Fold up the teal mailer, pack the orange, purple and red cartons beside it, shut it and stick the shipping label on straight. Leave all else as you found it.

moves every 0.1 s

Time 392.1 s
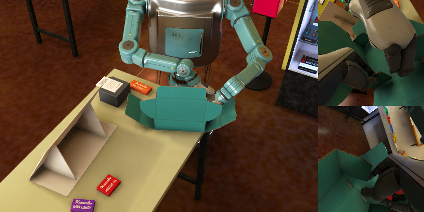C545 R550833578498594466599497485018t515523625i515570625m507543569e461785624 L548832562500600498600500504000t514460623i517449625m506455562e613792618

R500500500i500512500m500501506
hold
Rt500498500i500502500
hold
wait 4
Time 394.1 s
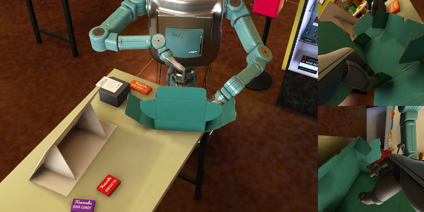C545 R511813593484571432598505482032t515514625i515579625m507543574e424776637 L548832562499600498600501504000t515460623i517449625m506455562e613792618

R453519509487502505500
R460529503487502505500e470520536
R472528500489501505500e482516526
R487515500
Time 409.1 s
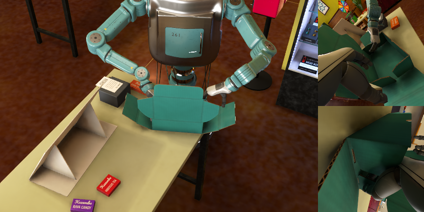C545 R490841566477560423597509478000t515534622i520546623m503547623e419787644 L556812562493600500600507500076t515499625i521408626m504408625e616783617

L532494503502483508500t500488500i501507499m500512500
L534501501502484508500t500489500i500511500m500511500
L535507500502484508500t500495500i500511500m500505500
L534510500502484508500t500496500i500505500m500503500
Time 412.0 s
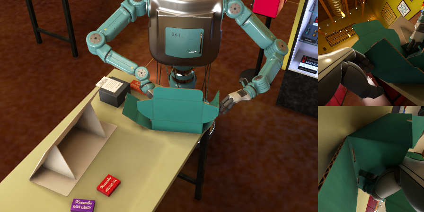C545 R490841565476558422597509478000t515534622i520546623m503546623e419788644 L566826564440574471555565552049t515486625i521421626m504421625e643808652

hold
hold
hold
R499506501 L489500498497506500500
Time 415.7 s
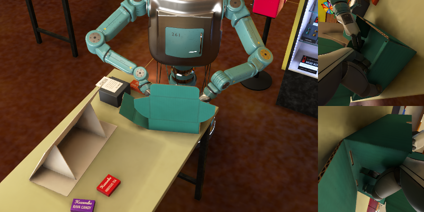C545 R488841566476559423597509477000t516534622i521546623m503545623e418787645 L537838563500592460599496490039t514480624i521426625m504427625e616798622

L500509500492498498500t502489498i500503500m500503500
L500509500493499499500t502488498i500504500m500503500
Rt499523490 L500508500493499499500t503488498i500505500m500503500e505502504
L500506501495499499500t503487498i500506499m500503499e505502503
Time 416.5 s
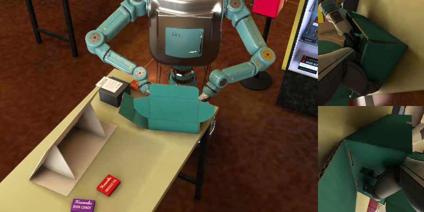C545 R488841566476559423597509477000t516534622i521546623m503545623e418787645 L539840563504583444599491494023t513472623i521432625m504435624e620799625

L499504500501500500500t505483496i500508498m500504499
Lt505483495i500509498m500505499
Lt505482495i499509498
Lt505481494i499510497m501505498
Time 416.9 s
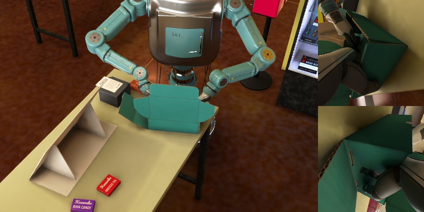C545 R488841566476559423597509477000t516534622i520546623m503545623e418787645 L539840563504583444599491494022t514472623i521434625m504436624e620799625

L500504500501501502500t505480494
L502503500501503504500t506479493i500510497m500505498
L504503501501504506500t506478493
L505502501500503506500t506478493i500512497m500507498
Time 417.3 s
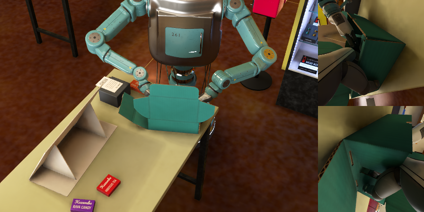C545 R488841566476559423597509477000t516534622i520546623m503545623e418787645 L540840563498583444599495490017t514468623i521435624m504437624e622800626

L505502501500503506500t505479493i499513496m501508497
L504501500501504506500t505481493i499514496m501510497
Lt505481493i499513496m500510496
L500501500500501502500m500510496
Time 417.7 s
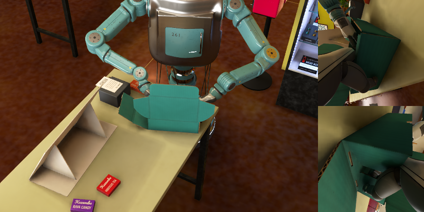C545 R488841566476559423597509477000t516534622i520546623m503545623e418787645 L542840563490583445599502486004t515460621i520441623m505441623e625800628

Rt499523491i498482489m502493496 Lt505482493i500511496m500510496
Lt505479492i500513496m500510496
L499502500500500501500t505479491i500513495m500511495
Ri498482489m501495498 L500505501497502505500t505478491i500514495m501512495
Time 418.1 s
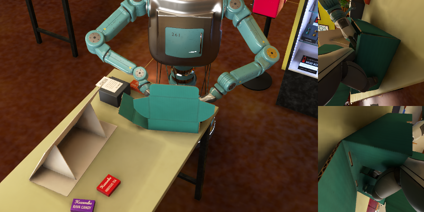C545 R488841566476559422597509477000t515534622i521546623m504545623e418787645 L542840564490582444599503486003t515460622i520442624m504442624e626800629

L501510503494505509500t505478490
Rm500496498 L501514503493502505500
Rm499497498 L499516503495498499500
L499518502497497496500t504476489i499514494m499509496
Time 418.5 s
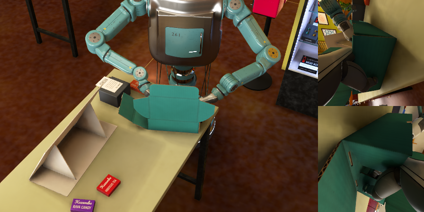C545 R487841566476558422597509477000t515534622i521546623m504545624e418787645 L542840564484576437598508484003t514460622i521442624m505442625e628803632

Rt500523491m500495497 L499518502498498496500
Rm501494496 L499518502
hold
hold
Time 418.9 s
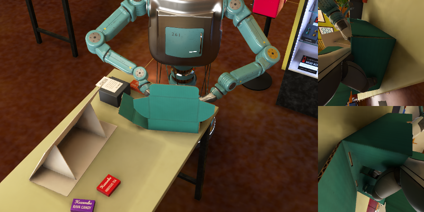C545 R488841566476559422597509477000t515534622i521546623m504545623e418787645 L542841564487576436599505486003t513460622i521442624m503441625e628803632

L499518501498499497500t505481492i500512495m501508496
Rm500496498 L499518501498498496500t502493498i500505499m501503499
L499519501498498496500t500501500i500499500m500499500
L499519501498498496500
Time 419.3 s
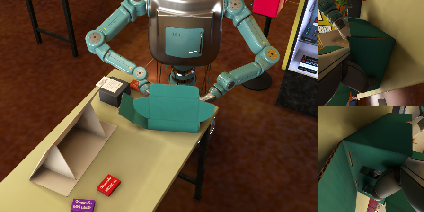C545 R488841566476559423597509477000t515534622i521546623m504545624e418787645 L541841564490576435599503488005t511462622i521442624m504441625e627804632

Rm501494496 L500518500t501501500i500498500m499498500
Li500498500m500498500
L501511499i500499500m500498500
Rm502493496 L501506499498500498500t502498499i500501500
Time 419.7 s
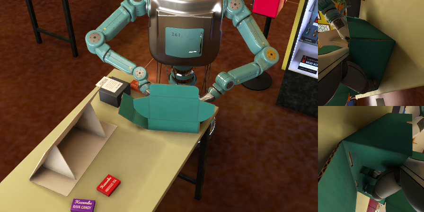C545 R488841566476559423597509477000t515534622i521546623m503545623e418787645 L541842564492577436599502489010t511465622i521440624m503439625e626804631

L501505499
Lt502498499
Rm501494497 Lt502498499
Lt502497499
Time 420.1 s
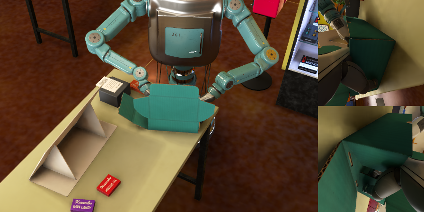C545 R488841566476559423597509477000t515534623i521546623m503545623e418787645 L541842564492577436599501489009t512464622i521441624m503438625e626804631

L502506499
R504504500m502493495 L506506499
R508504499500499500500 L512505499498498499500
R511504498 L516505498
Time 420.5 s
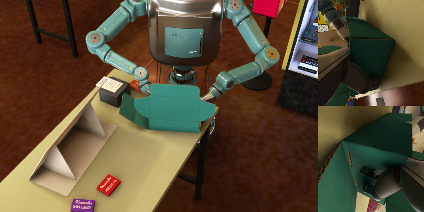C545 R489841566477559422597509478000t516533623i521546623m504545623e419788644 L543842564493576436599500490009t513463622i521441624m503438625e628804632

R511504498m500496498 L517505498
R510504499500499500500m500497498 L517505498499499500500
R509503499 L516505498t500498500
R506503499m501495497 L512505498
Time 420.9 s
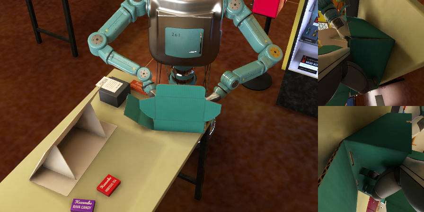C545 R493841565478559422597509479000t515534623i521546623m504546624e422788642 L549842564494576436600500491008t514463621i521440625m503438625e632802634

Lt499499500
Li499502499
Rm500496498
R499504500499500501500t500517494i499486492m500497498
R499503500t500506499i499495498m500499500 Li500502499
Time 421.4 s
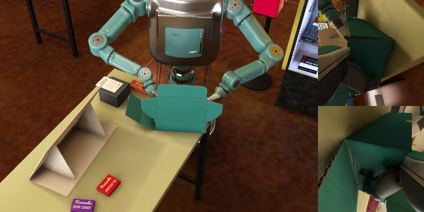C545 R494841565478559422597509479000t515533623i520546623m505546624e422788642 L550842564494576436600500491008t513462622i520440624m503438625e632802635

Rt500499500i500501500m500501500
R499502500t500499500i501501500m500501500
R499501500t500499500i501502500m500502500 Lt499499499i500503499
Rt500498500i500502500m500503500
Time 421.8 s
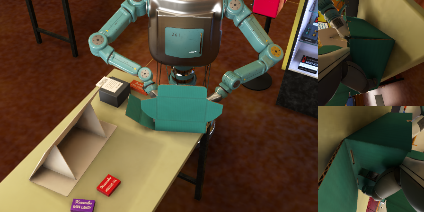C545 R494841565477559422597510479002t516531623i521548623m505547624e422788641 L550842564494576436600500491008t513463622i520440624m503438625e632802635

R500497501501500500500t500495500i500509501m500509501
R500479506507500499500t499488500i500517501m500515500e495472495 Lt500499499
R499460512515500498500t500481501i500518502m500519501
R499451515519500498500t500482501i500522501m499520501 Li501503500
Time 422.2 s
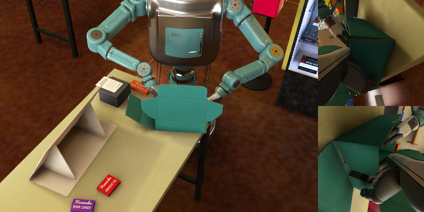C545 R494833567478567429597510480027t515520623i521563625m506562624e421777640 L550842564494576436600500491008t513463621i520441624m503438625e633802635

R499454515519500499500t500490501i500516501m499516501 Lt500498499
R499470509513500499500t500499500m499511500
Rt500504500
R500499500i500502500 Lt500497499
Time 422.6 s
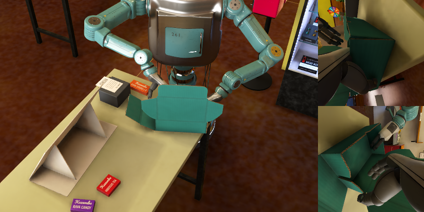C545 R493820572480579442598512482052t515512624i521578625m504579625e420763639 L550842564494576436600500491008t513463621i521441624m503438625e632802635

Li499502499
R500498500501500499500
R495488501504503495500
R489478502506507490500 Lt500496499
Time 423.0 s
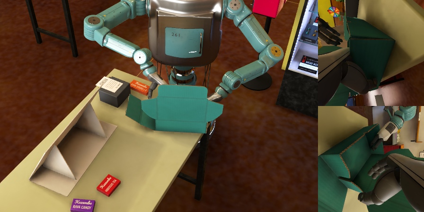C545 R493818573481581444598510481050t515514624i521579625m504579625e419762640 L550842564494576436600500491008t513463621i521441624m503438625e633802635

R481477503508509487500
R474483503509509487500
R469490501508509487500 Li500502499
R467495500508510487500
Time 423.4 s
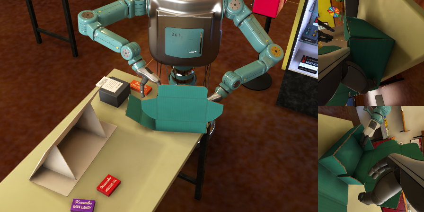C545 R485811574489589455595497470050t515514624i521579625m504579625e411761648 L550842564494576436600500491008t513463621i521441624m503438625e633802635

R466500500509510487500e484505521 Lt501496499
R466503500509509487500e486506520
R466506500508509487500e487508520
R466507500508509487500 Li500502499
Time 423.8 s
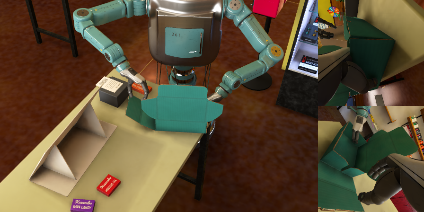C545 R469812575503595468587482454050t515514624i521579625m504579625e405764657 L550842564494576436600500491007t513462621i521441624m503438625e633802635

R467508500508509487500
R467510500508510487500
R468511500509510487500
R468512500509509487500
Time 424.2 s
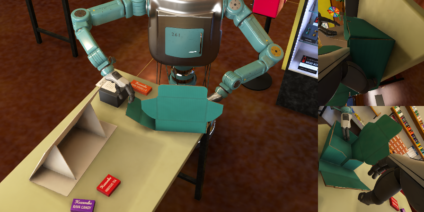C545 R456816576518596478575472440050t515514624i521579625m504579625e401769664 L550842564494576436600500491007t513462621i521441624m503438625e633802635

R469514500508509487500
R470517500507508487500
R479525500503504490500
R490532499499499493500 Li500502500
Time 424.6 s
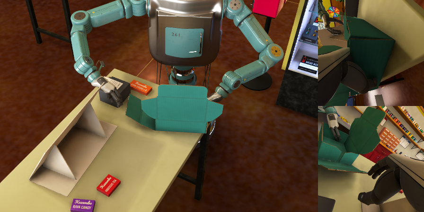C545 R445821576532593485563467430050t515514624i521579625m504579625e400775667 L550842564494576436600500491007t513462621i521441624m503438625e633802635

R504535498496496495500
R513532498496496495500
R511520499497498497500
R504507499 Lt500496499
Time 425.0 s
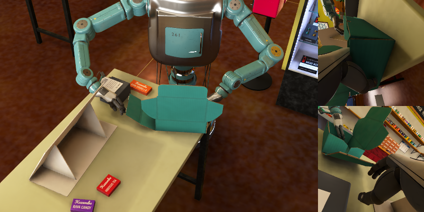C545 R448835575541590482563458435050t515514624i521579625m504579625e403784665 L550842564494576436600500491007t513462621i521441624m503438625e633802635

hold
hold
R507495499
R514490499500500499500 Lt500496499
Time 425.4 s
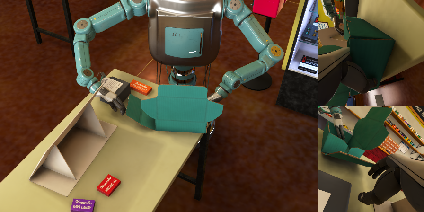C545 R448835575540590481563458435050t515514624i521579625m504579625e403783665 L550842564494576436600500491007t513462621i521441624m503438625e633802635

R521488499498502496500
R526489499496505493500 Li500503499
R532489499493507490500e500515509
R535489499490507489500e503524510
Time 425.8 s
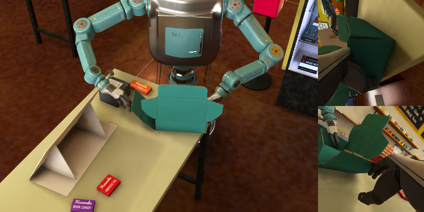C545 R460829575547584474555449434050t515514624i521579625m504579625e402785668 L550842564494576436600500491007t513462621i521441624m503438625e633802635

R535492498489505490500i501500500e507529508 Li499503499
R532495498490503492500e510530505
R520499498493502496500
hold
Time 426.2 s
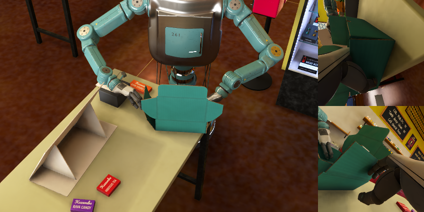C545 R472826574554574460545435439050t515514624i521579625m504579625e405796670 L550842564494576436600500491007t513462621i520441624m503438625e633802635

R501500499
hold
R502500499500499500500 Li501503499
R512500498497495501500i500501500
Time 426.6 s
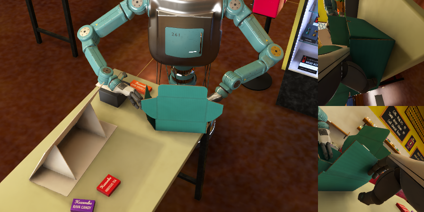C545 R473826573554574460546434440050t515514624i522579625m504579625e406796670 L550842564494576436600500491007t513462621i521441624m503438625e633802635

R522500497494491502500
R524501496494488503500
R520502494495486503500i500501500 Lt501496498
R517503493497487504500
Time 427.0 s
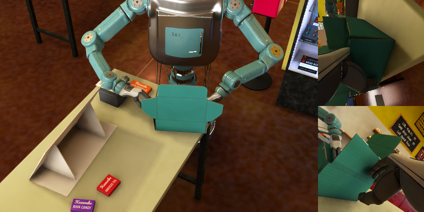C545 R482826572558573464558431455050t515514624i521579625m504579625e411801664 L550842564494576436600500491007t513462621i521441624m503438625e633802635

R516503494499488504500
R515503494500488504500
R516503494500488504500i500501500
R516502494500487504500 Li499502499
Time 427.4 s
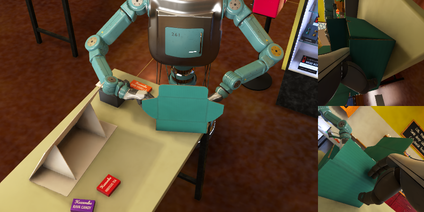C545 R488827570560575473568434467049t515514624i520576625m504579625e417801655 L550842564494576436600500491008t513463621i521442624m503438625e633802635

R516501495500486504500
R516501494500485504500
R515502494500486505500i501503500e521490473 Li500501499
R512503496499488510500i501503500
